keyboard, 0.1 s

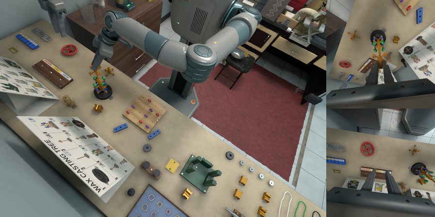R -467 620 744, -10 99 -14, 81 0 -58, 35. L -252 613 530, -50 86 -9, 17 0 -98, 16. Base. Camera 1696, 11 88 46, 99 -12 0

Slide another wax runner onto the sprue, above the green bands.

L> f13 x15
